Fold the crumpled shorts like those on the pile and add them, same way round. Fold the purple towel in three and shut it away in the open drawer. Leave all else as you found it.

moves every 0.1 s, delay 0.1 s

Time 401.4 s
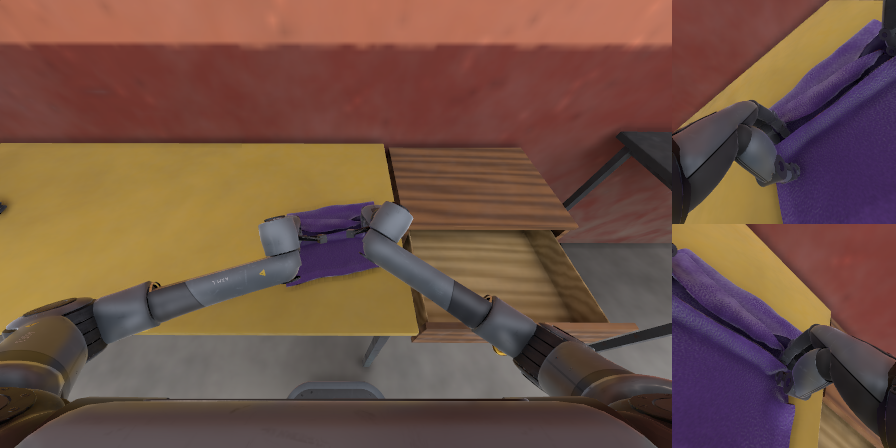C553 R523655359500600502493498600002t518542620i525560624m506563624r486558621e584612265 L470656349500600500515500401043t517483624i526423625m506423625r485423621e398599273 E500553

L501504501
L500504500t500498500i500502500m500502500r500502500
Li500503500m500502500
Lt500496500
Lt501495500r501506500
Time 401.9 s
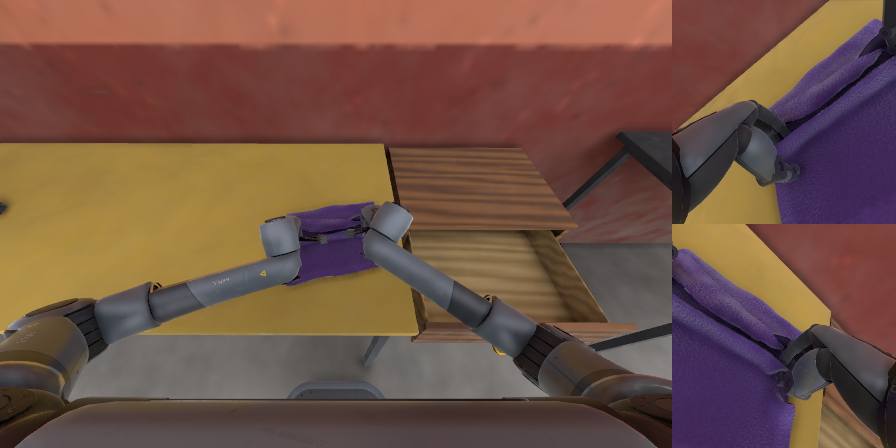C553 R523655359500600502493498600002t518543620i525560624m506563624r486558621e584612265 L470656349500600501515501401042t516483624i526424625m506424625r485424621e398599273 E500553

Lt501484497i499508498m500504499
L500504500t502475493i499514497m500507498r500505500
Lt503473492i499516497m500509498r500503500
Lt502483495m500507499r500504500
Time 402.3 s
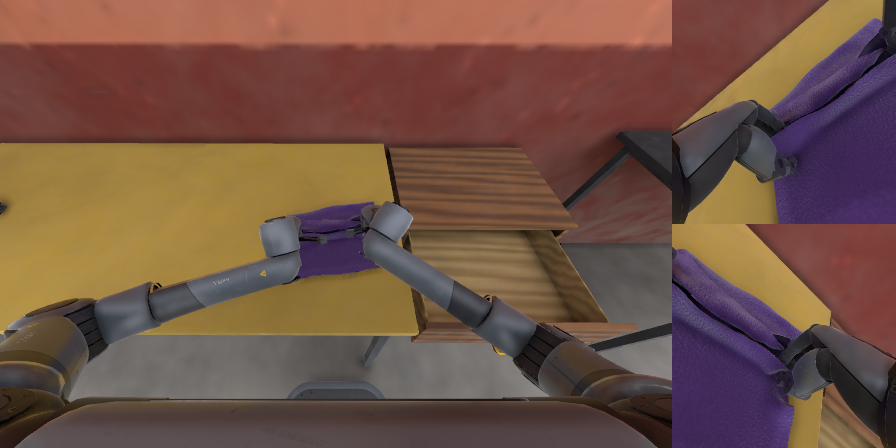C553 R523655359500600502493498600002t518542620i525560624m506563624r486558621e584612265 L470656349500600500515500401021t517468621i525432623m506429623r485430621e398599273 E500553

Lt500495499m500505500r500505500
L500503499t500501502i500503500m500503501r500505500
Lt499505502i500501500r500505500
L500504500t499506503i500500501m500501501
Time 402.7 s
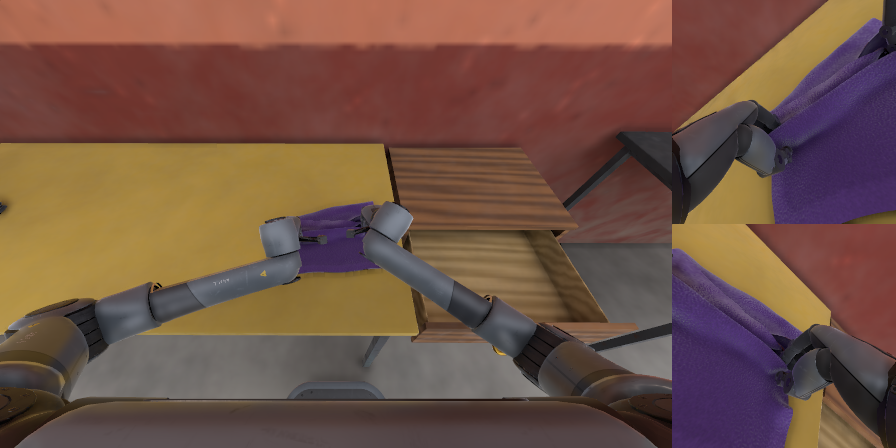C553 R523655359500600502493498600002t518542620i525560624m506563623r486558621e584612265 L470657349500600501515501401004t518457619i525438623m506435623r486435621e398599273 E500553

Lt499505502r500503500
Lt499505502i500499501r500501500
Lt500508502i500496501m500498501r500497500
Lt499510502i501494501m500497501r499494500
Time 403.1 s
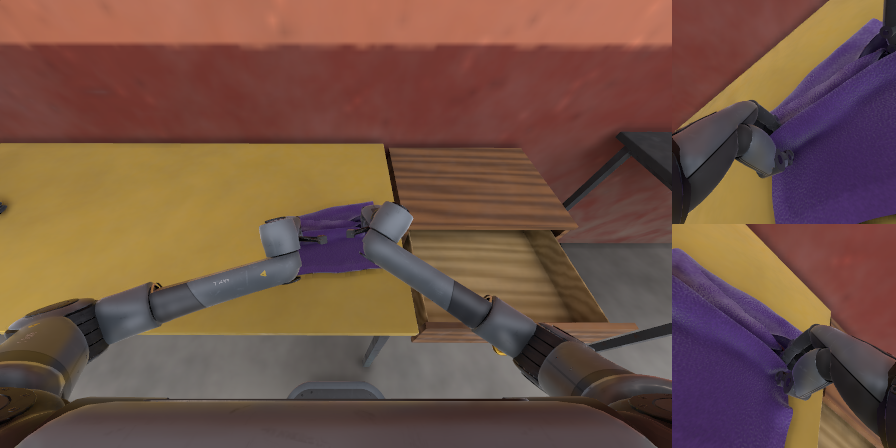C553 R523655359500600502493498600002t518543620i525560624m506563624r486558621e584612266 L470656350500600501515501401008t517463622i525439624m506436623r486439621e398599273 E500553

L500504499t500510502m500496501
Lt500509501i501494501
Lt500504501i500498501m500499501r500501500
Lt500497500i500500501r500505500
